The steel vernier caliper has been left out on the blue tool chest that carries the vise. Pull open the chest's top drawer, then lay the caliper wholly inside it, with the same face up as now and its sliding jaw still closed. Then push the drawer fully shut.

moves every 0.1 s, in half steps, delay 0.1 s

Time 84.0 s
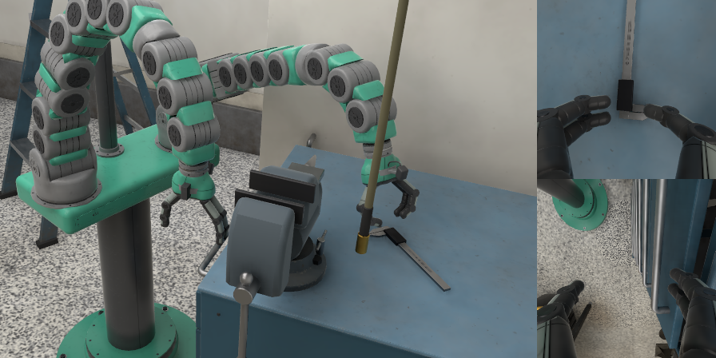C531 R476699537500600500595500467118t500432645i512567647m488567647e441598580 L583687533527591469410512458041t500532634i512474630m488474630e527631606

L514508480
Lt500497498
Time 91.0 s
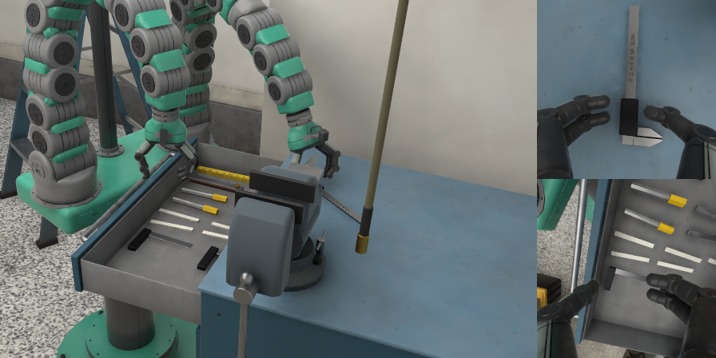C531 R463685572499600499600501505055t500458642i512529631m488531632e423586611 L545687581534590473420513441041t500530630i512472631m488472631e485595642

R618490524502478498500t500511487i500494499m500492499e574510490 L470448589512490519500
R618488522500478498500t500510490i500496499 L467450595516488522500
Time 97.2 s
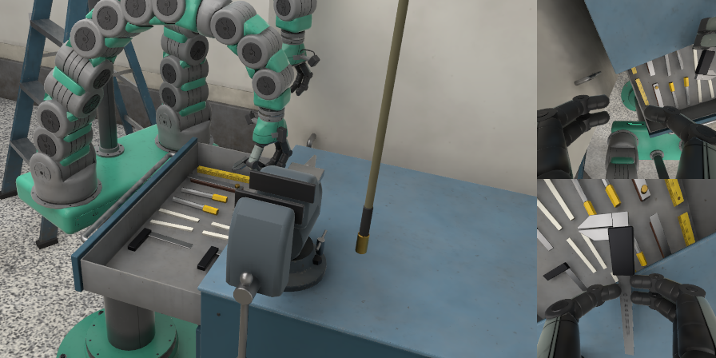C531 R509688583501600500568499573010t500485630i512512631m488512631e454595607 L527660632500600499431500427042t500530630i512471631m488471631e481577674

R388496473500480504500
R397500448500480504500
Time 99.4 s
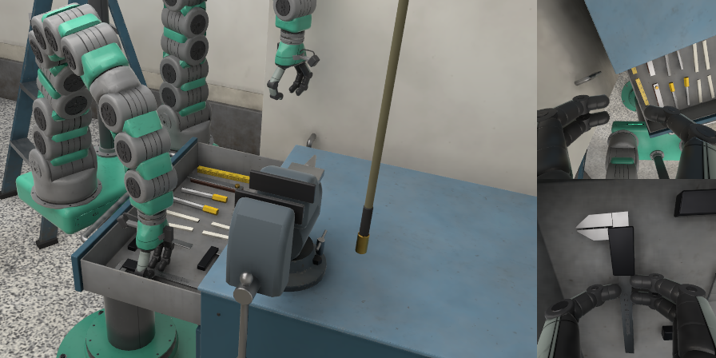C531 R455724527499600500533500594010t500485630i512512631m488512631e424608557 L527660632500600500431500427042t500530630i512471631m488471631e481577674

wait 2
R500502500t500506496i500495498m500496498
Rt500500501i500499500m500499500
Rt500499500i500501500m500501500
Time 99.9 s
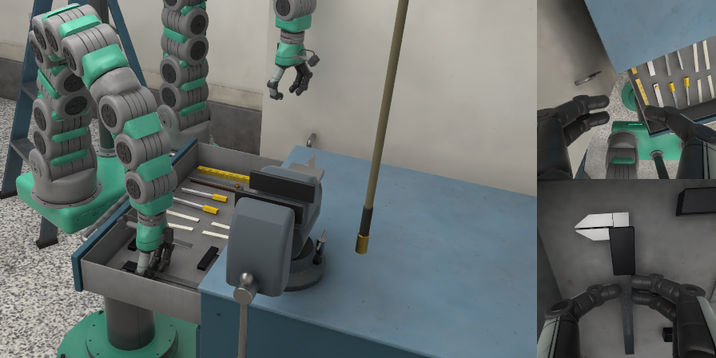C531 R455724527500600500533500594010t500485630i512512631m488512631e424608557 L527660632500600500431500427042t500530630i512471631m488471631e481577674

Rt500498500i500502500m500502500
Rt500497500i500503500m500503500
Rt500496500i500504500m500504500
Rt500492500i500509500m500509500
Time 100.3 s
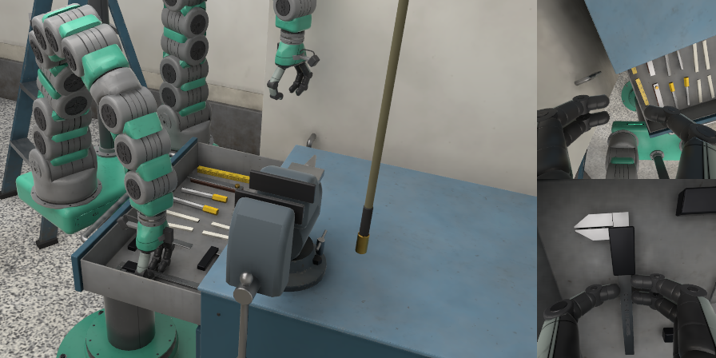C531 R455724527500600500533500594014t500483630i512514631m488514631e424608556 L527660632500600500431500427042t500530630i512471631m488471631e481577674

Ri500509500
hold
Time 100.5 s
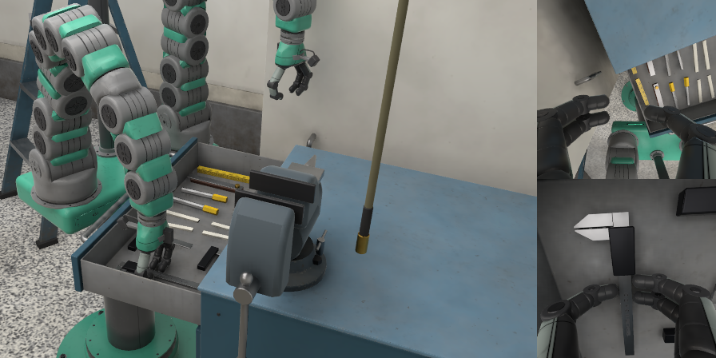C531 R455724527500600500533500594023t500478630i512518631m488518631e424608556 L527660632500600500431500427042t500530630i512471631m488471631e481577674

Ri500503500m500503500
hold
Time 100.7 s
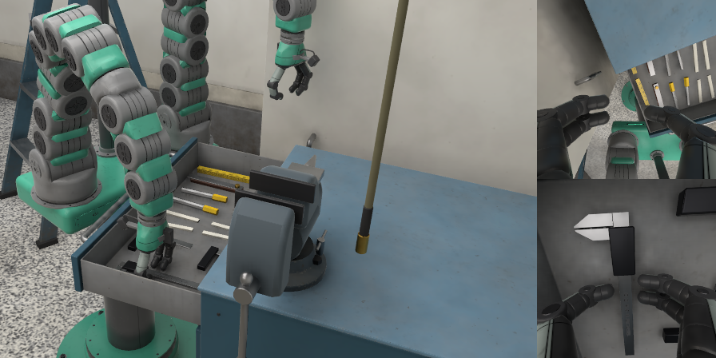C531 R455724527500600500533500594030t500476630i512523631m488522631e424608556 L527660632500600500431500427042t500530630i512471631m488471631e481577674

hold
R500492500t500501500
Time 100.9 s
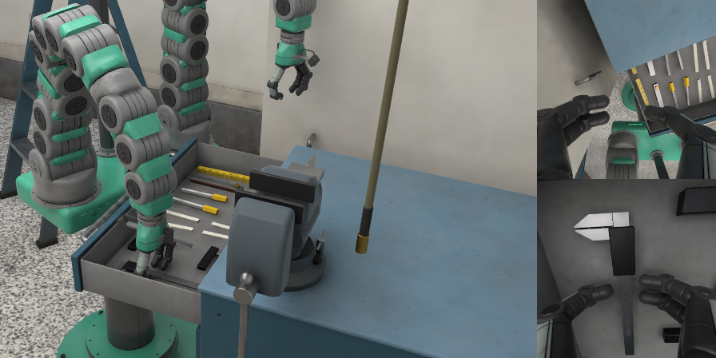C531 R455724527500600500533500594030t500475630i512523631m488523631e424608556 L527660632500600500431500427042t500530630i512471631m488471631e481577674

R500476500
R500452500
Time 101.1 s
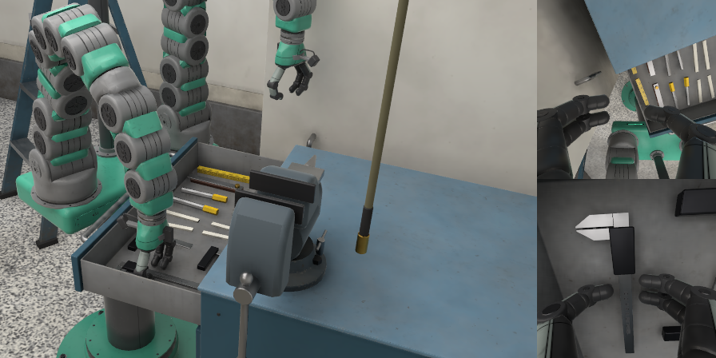C531 R455722527500600500533500594030t500476630i512523631m488523631e423607557 L527660632500600500431500427042t500530630i512471631m488471631e481577674

R500428500
R496408504
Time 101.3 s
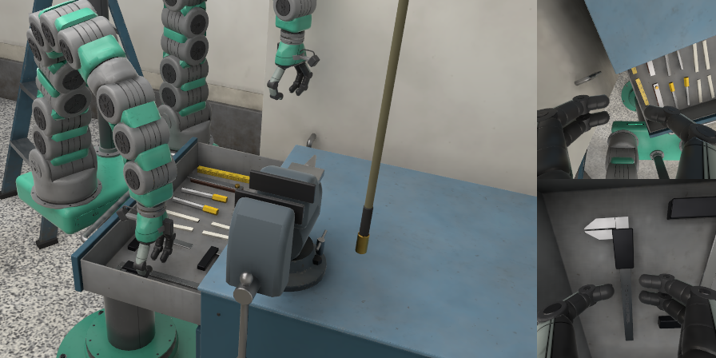C531 R455714527500600500533500594029t500476630i512523631m488523631e420603560 L527660632500600500431500427042t500530630i512471631m488471631e481577674

R487392509
R463408528
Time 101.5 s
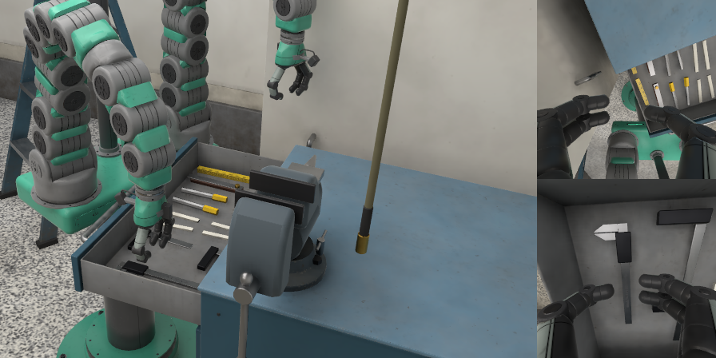C531 R455706528500600500533500594029t500476630i512523631m488523631e418600562 L527660632500600500431500427042t500530630i512471631m488471631e481577674

R431450554e433460561
R411480570e422472567
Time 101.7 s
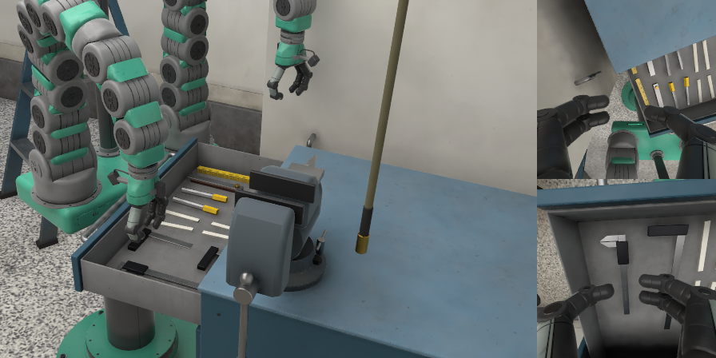C531 R447697534500600499533501594029t500476630i512523631m488523631e408592571 L527660632500600500431500427042t500530630i512471631m488471631e481577674

R403494573e418480569
R401498575e416486569
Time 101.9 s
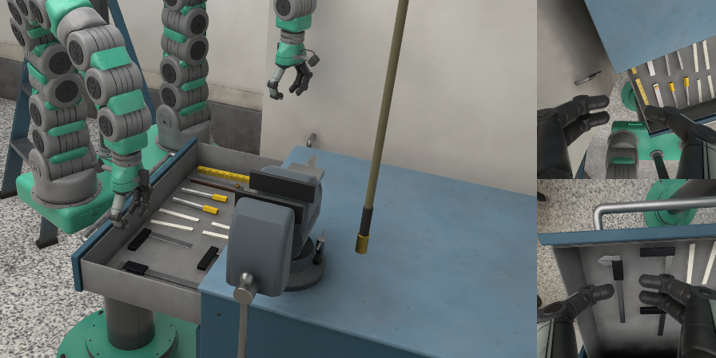C531 R439696539501600499533501594029t500476630i512523631m488523631e404591575 L527660632500600500431500427042t500530630i512471631m488471631e481577674

R400500577e413490570
R405508574e420498569
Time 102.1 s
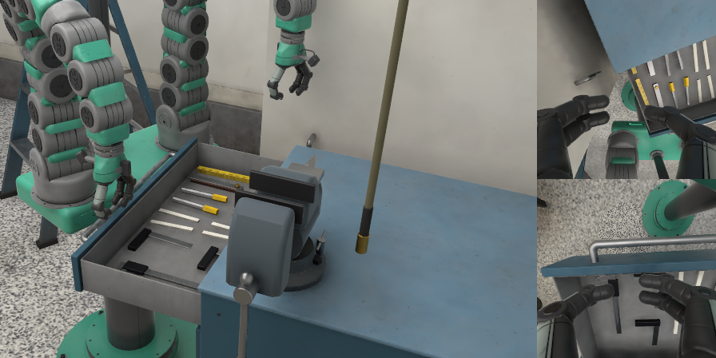C531 R426696550501600499533501594029t500476630i512523631m488523631e389589587 L527660632500600500431500427042t500530630i512471631m488471631e481577674

R414522569e433506561
R438542549e462516534
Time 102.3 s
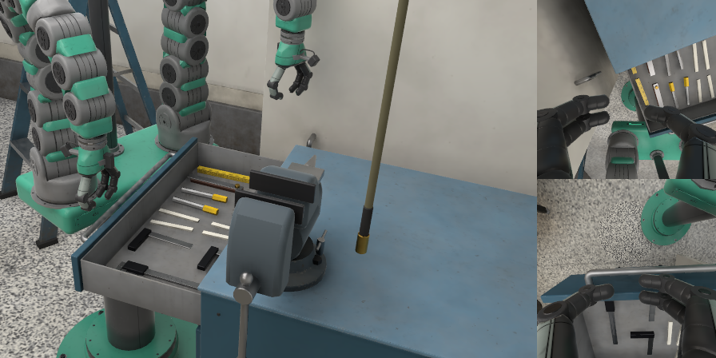C531 R416698557500600499533501594029t500476630i512523631m488523631e382589594 L527660632500600500431500427042t500530630i512471631m488471631e481577674

R469564525e500524496
R489572509e524526471
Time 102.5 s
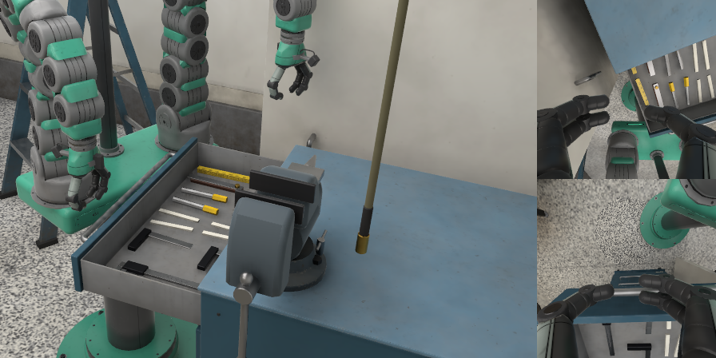C531 R412705560500600499533501594029t500476630i512523631m488523631e381592595 L527660632500600500431500427042t500530630i512471631m488471631e481577674

R500560502e524524469
R502538500e514516482
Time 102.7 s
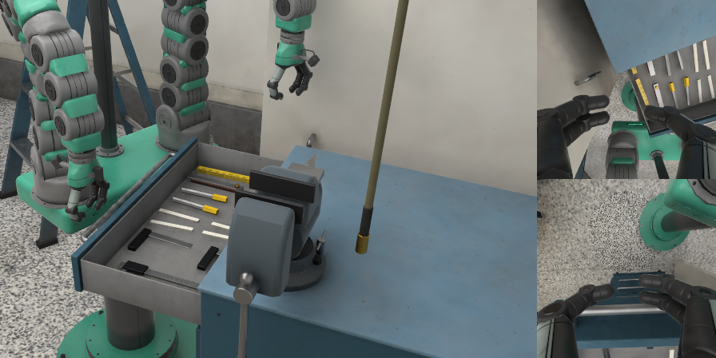C531 R412711560499600500533500594029t500476630i512523631m488523631e383593592 L527660632500600500432500427042t500530630i512471631m488471631e481577674

Re507506495
hold
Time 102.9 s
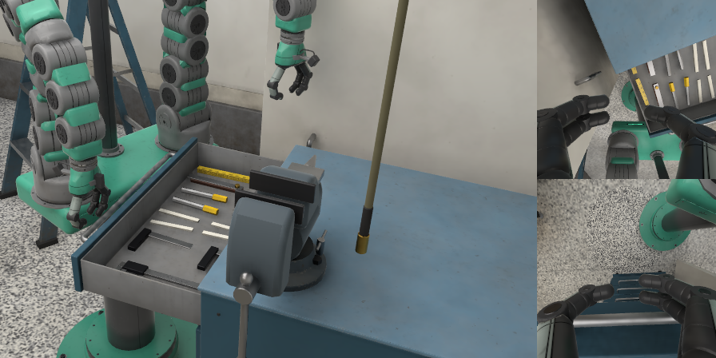C531 R413714560500600500533500594029t500476630i512523631m488523631e385595590 L527660632500600500431500427042t500530630i512471631m488471631e481577674

hold
hold
R511500495
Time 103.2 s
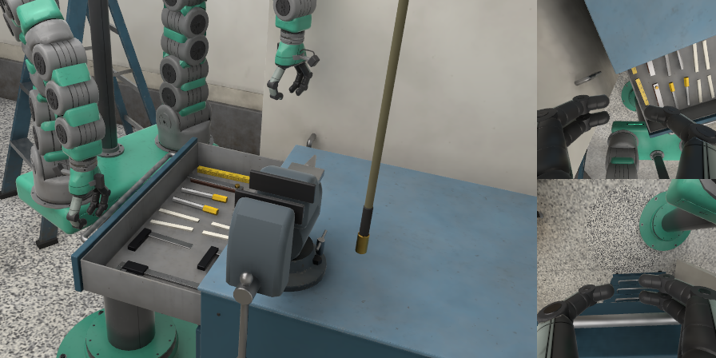C531 R413714560500600500533500594029t500476630i512523631m488523631e385595590 L527660632500600500431500427042t500530630i512471631m488471631e481577674

R521500492
R529502489
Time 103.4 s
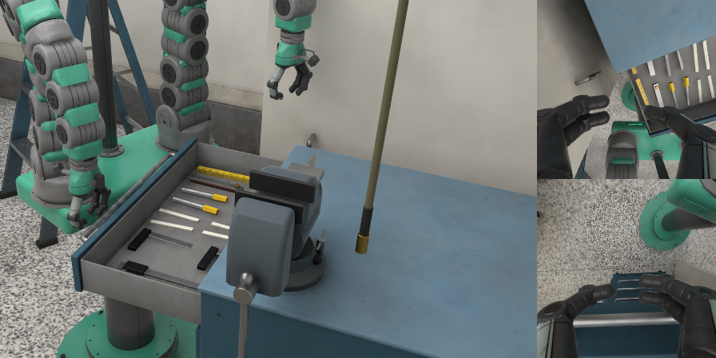C531 R414714560500600500533500594029t500476630i512523631m488523631e387595589 L527660632500600500431500427042t500530630i512471631m488471631e481577674

R536502488
R548500483
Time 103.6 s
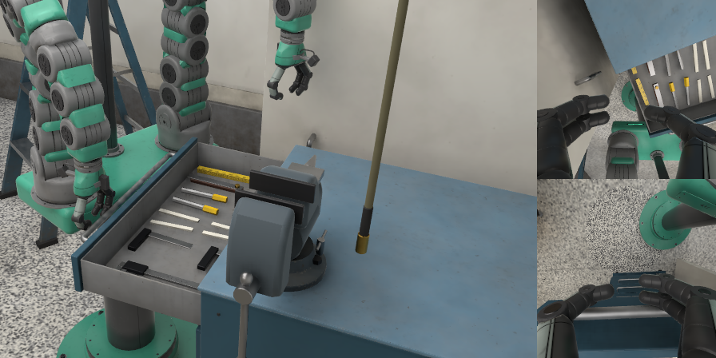C531 R417714559499600500532500595029t500476630i512523631m488523631e389596587 L527660632500600500431500427042t500530630i512471631m488471631e481577674

R561500477
R574500472
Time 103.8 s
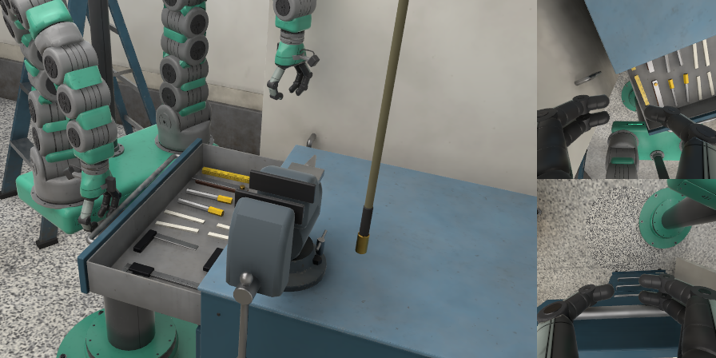C531 R422714557500600500532500595029t500476630i512523631m488522630e394596583 L527660632500600500431500427042t500530630i512471631m488471631e481577674

R584500469
R588500470e576506471
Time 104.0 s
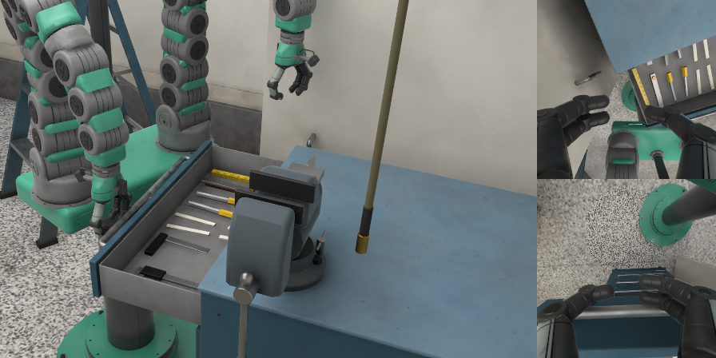C531 R430714554499600500532500595029t500476630i512523631m488523631e401596580 L527660632501600500431500427042t500530630i512471631m488471631e480577674

R588500468e575508475
R588502468e573510474
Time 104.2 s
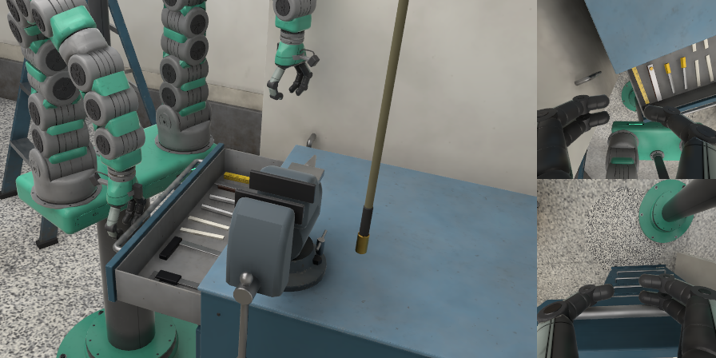C531 R437714552499600501532500595029t500476630i512523631m488523631e405597578 L527660632501600500431500427042t500530630i512471631m488471631e480577674

R588500468m500501500e569512474
R588500468e569514476
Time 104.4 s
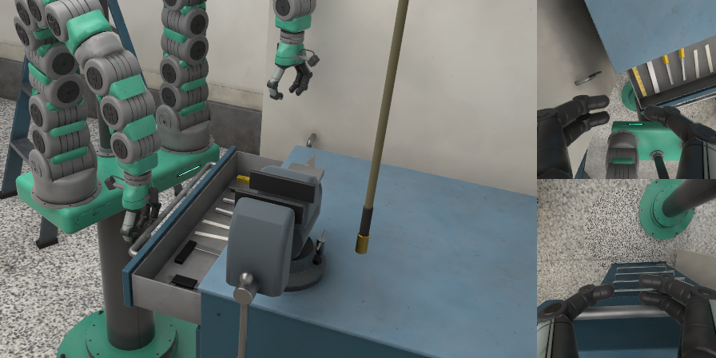C531 R449714548499600501532500595029t500476630i512523631m488523631e417599573 L527660632501600500431500427042t500530630i512471631m488471631e480577674

R586500468e567514478
R584500471e565516481
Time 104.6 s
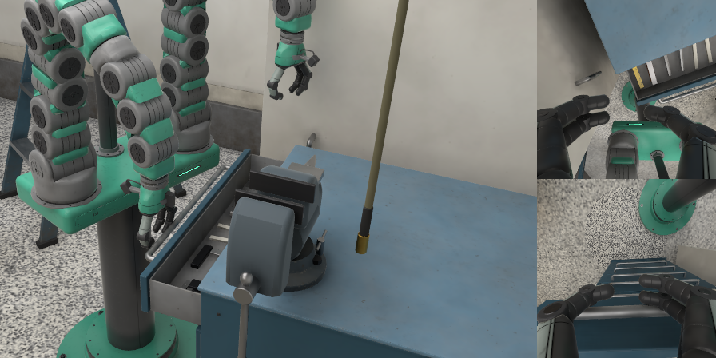C531 R458714544499600501532500595030t500476630i512523631m488523631e424600571 L527660632501600500431500427042t500530630i512471631m488471631e480577674

R580500473e560516483
R567500476e550514486
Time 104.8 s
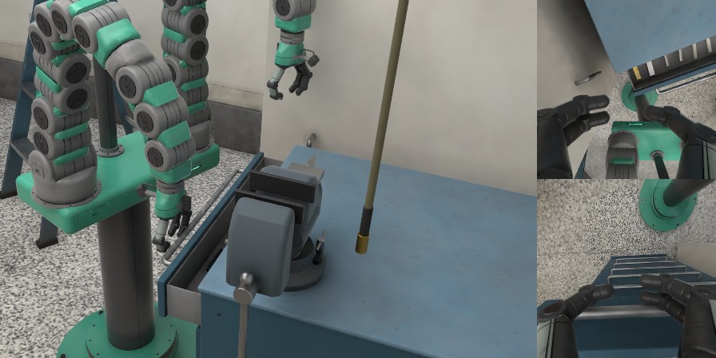C531 R467714541499600501532500595029t500476630i512523631m488523630e431602568 L527660632501600500431500427042t500530630i512471631m488471631e480577674

R553500480e539512490
R538502488e529508493
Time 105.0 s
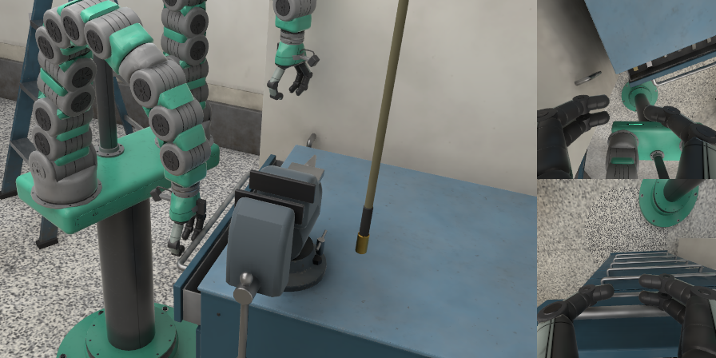C531 R473714539499600500532500595029t500476630i512523631m488523630e434603567 L527660632501600500431500427042t500530630i512471631m488471631e481577674

R527500491e519506496
R523498491e516504498
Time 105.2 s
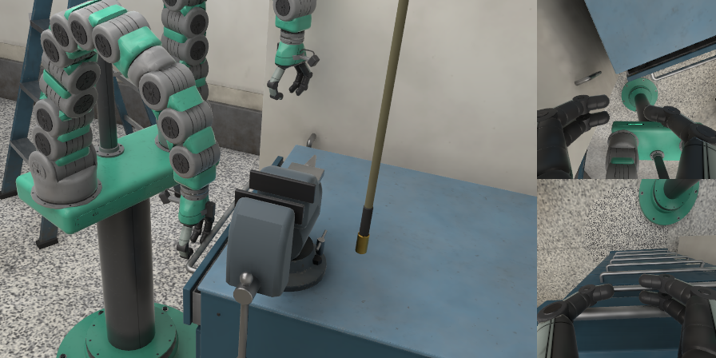C531 R477714538499600501532500595029t500476630i512523631m488523630e438604566 L527660632500600500431500427042t500530630i512471631m488471631e481577674

R523498491m500501501e516504498
R523500491e517506496
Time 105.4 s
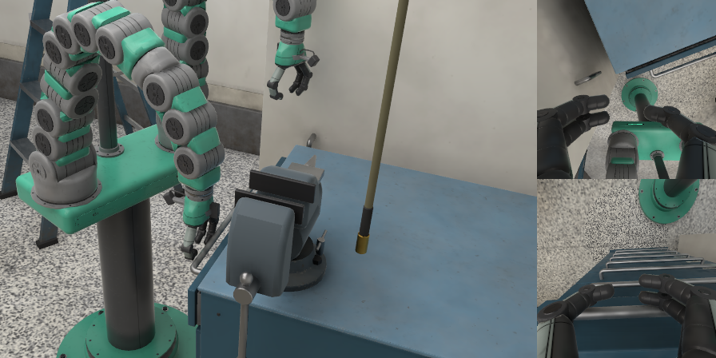C531 R480714537499600500532500595029t500476630i512523631m488523630e440605566 L527660632500600500431500427042t500530630i512471631m488471631e481577674

R519500492e515506496
R511500495e508502499
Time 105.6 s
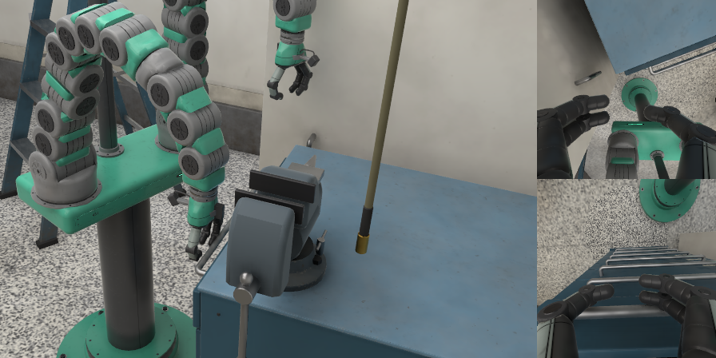C531 R482714536500600500532500595030t500476630i512523631m488523631e442606565 L527660632500600500431500427042t500530630i512471631m488471631e481577674

hold
R502500498
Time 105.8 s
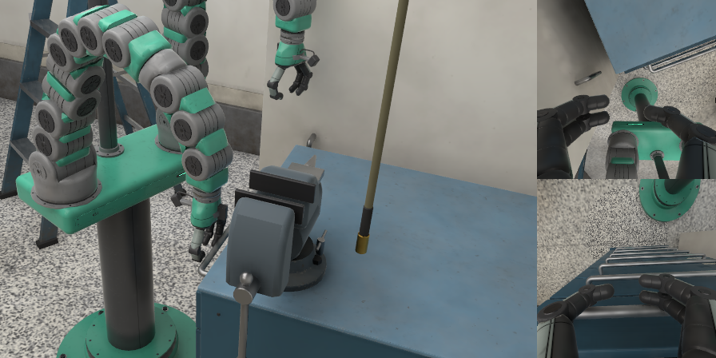C531 R483714536500600500532500595030t500476630i512523631m488523631e442606565 L527660632500600500431500427042t500530630i512471631m488471631e481577674

hold
R500500500t500497500i500503500m500503500
R483500506t500491500i500508499m500509499
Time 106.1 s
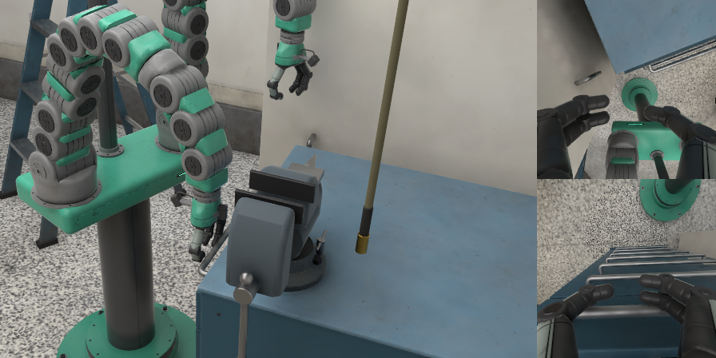C531 R483714536500600500532500595030t500476630i512523631m488523631e442606565 L527660632500600500431500427042t500530630i512471631m488471631e481577674

R464494512t500488505i500513506m500517506
R446474518t500486510i500515512m500517512
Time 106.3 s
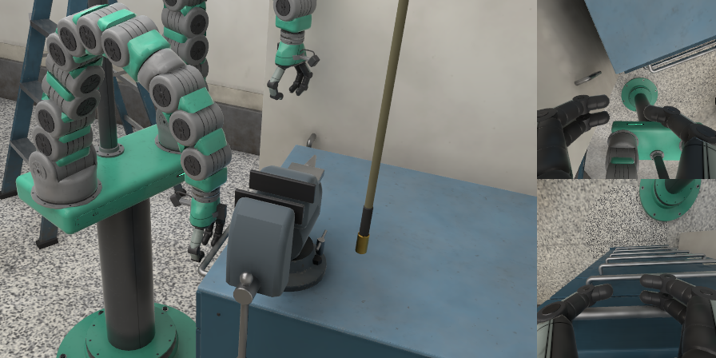C531 R480714537500600500532500595039t500471630i512527631m488528631e439604567 L527660632500600500432500427042t500530630i512471631m488471631e481577674

R437448521t500488513i500513513m500513513
R437426519m500505508
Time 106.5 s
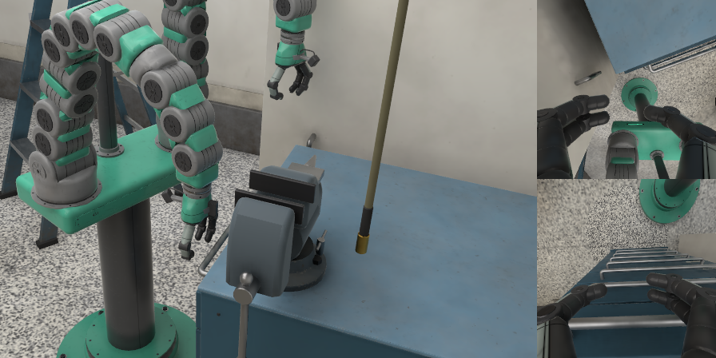C531 R476712539500600500533500595055t500465635i512535637m488538637e436603568 L527660632500600500432500427042t500530630i512471631m488471631e481577674

R441416519i500503504
R443414520
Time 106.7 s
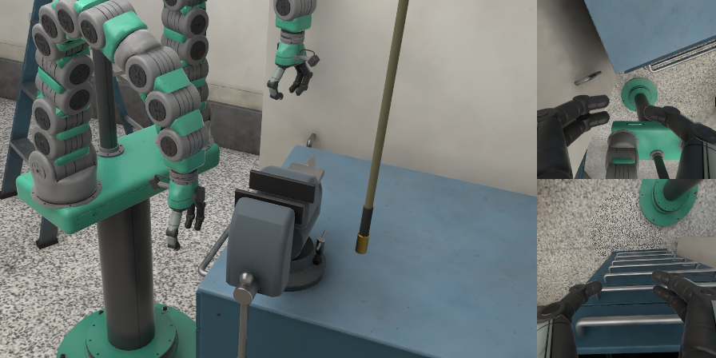C531 R468702541501600499533501594069t500457643i512543644m488544644e423594574 L527660632500600500431500427042t500530630i512471631m488471631e481577674

R445420520
R458436515
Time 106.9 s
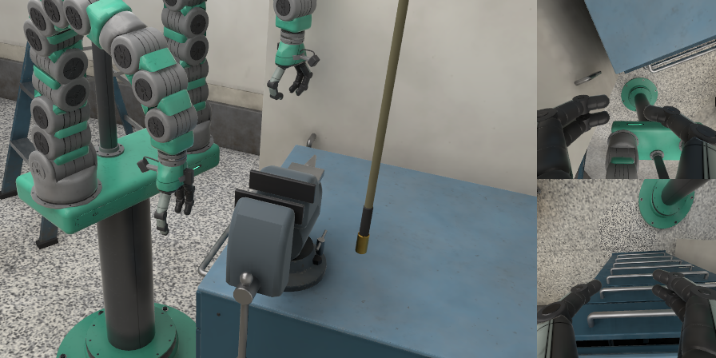C531 R462693543501600499533501594069t500457644i512543645m488543645e416589578 L527660632500600500431500427042t500530630i512471631m488471631e481577674

R471456509t500499500
R485478504
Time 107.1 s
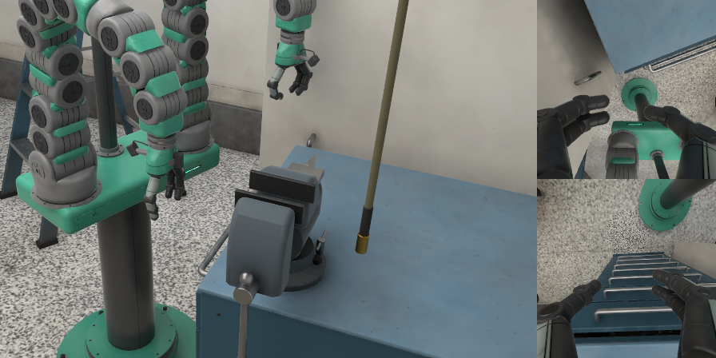C531 R458687545500600499533501594069t500457644i512543645m488543645e412587580 L527660632500600500431500427042t500530630i512471631m488471631e481577674

hold
R500498500
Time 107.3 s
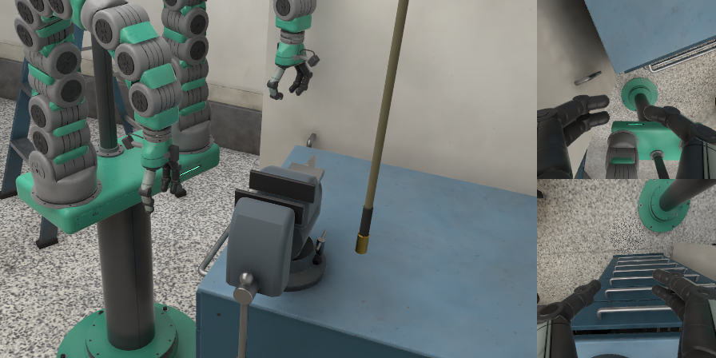C531 R456685545500600500533500594070t500456644i512543645m488543645e411587580 L527660632500600500431500427042t500530630i512471631m488471631e481577674

R500498500
hold
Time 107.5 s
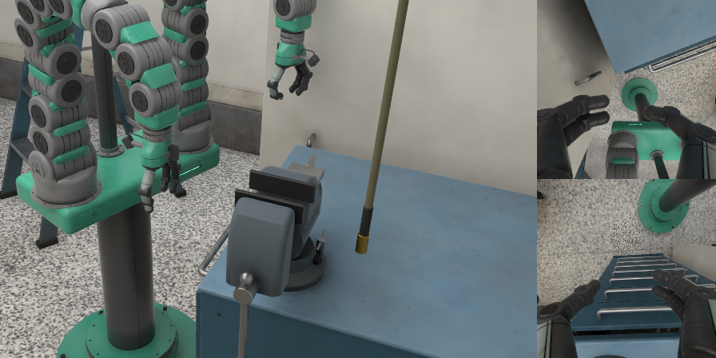C531 R456685545500600500533500594070t500456644i512543645m488543645e412587580 L527660632500600500431500427042t500530630i512471631m488471631e481577674

hold
hold
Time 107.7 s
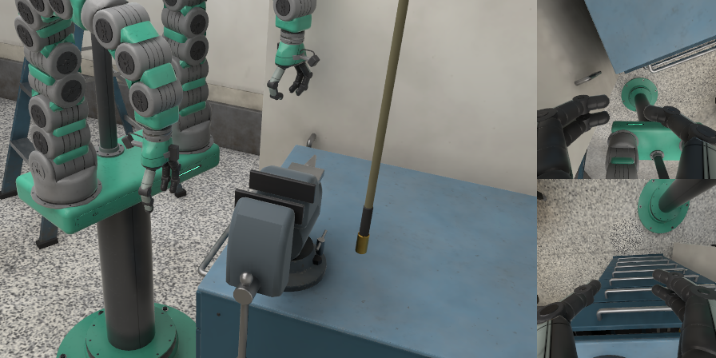C531 R456685545500600500533500594070t500456644i512543645m488543645e412587580 L527660632500600500431500427042t500530630i512471631m488471631e481577674

hold
hold
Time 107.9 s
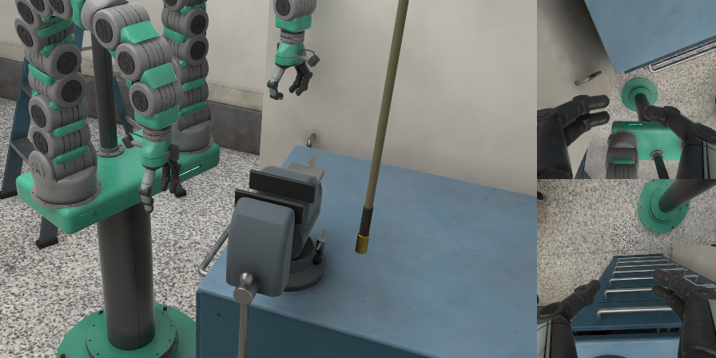C531 R456685545500600500533500594070t500456644i512543645m488543645e412587580 L527660632500600500431500427042t500530630i512471631m488471631e481577674

hold
hold
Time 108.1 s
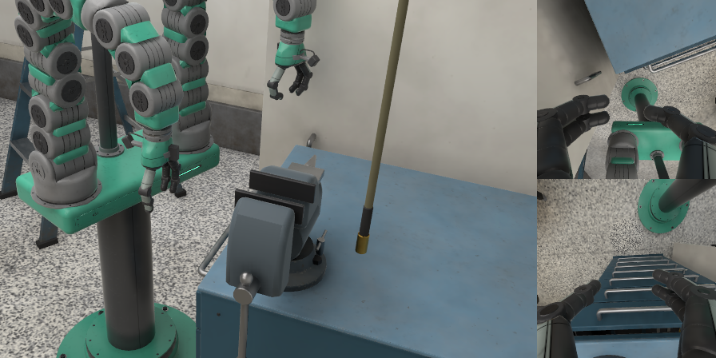C531 R456685545500600500533500594070t500456644i512543645m488543645e412587580 L527660632500600500431500427042t500530630i512471631m488471631e481577674

hold
hold
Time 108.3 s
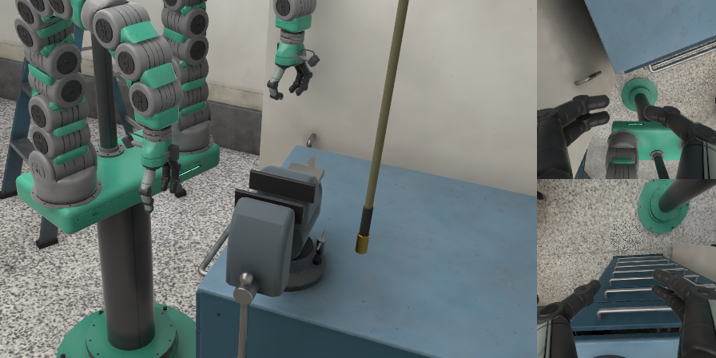C531 R456685545500600500533500594070t500456644i512543645m488543645e412587580 L527660632500600500431500427042t500530630i512471631m488471631e481577674

done
